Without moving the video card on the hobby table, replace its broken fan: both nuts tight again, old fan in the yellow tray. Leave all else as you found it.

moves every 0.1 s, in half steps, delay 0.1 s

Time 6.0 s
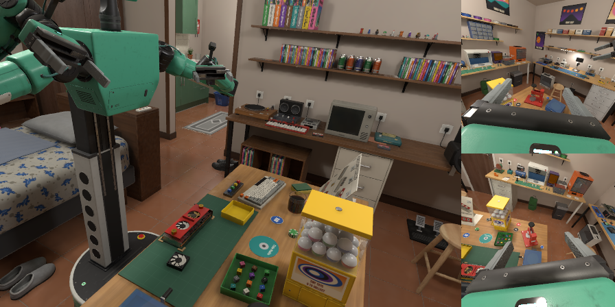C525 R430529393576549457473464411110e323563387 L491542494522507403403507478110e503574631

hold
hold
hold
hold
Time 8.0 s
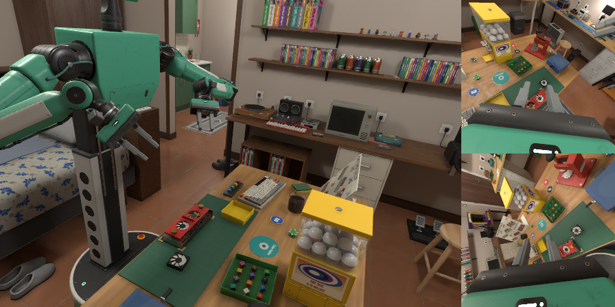C525 R456583417574567505440569460034e332584393 L484593496515560421404489474034e502580627

R538594541546546523500 L489582506526496513500
R537594539543548524500 L489582506526496513500
R533594539538550527500 L491580505526496511500
R528594539533554532500 L495580503527498508500
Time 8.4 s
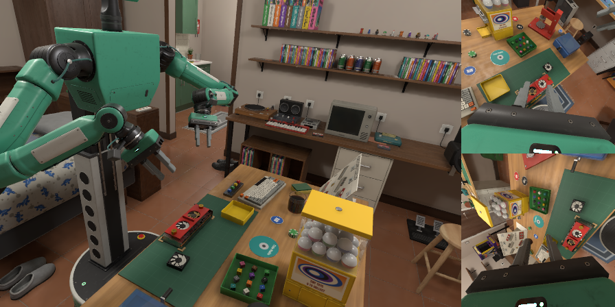C525 R465604425564577506423563509034e347603401 L482611496510575435406486468034e503584621

R519592540525556534500 L497578504530504504500
R510592540519554535500 L497576504531510499500
R500586538512552534500 L499572503531512499500
R493580538506550536500e561524537 L501572502531514499500
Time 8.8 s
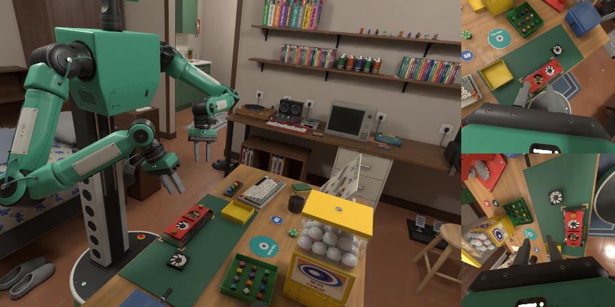C525 R469624433543590499423537552034e363617413 L482628497507588454405491470034e504587613

R488574536500548534500e558510523 L503572501531514499500e507508446
R485572535498542533500e550516530 L502572499531514499500
R481578545504524528500 L502572499532514501500
R477584554511506524500 L504570500530514502500
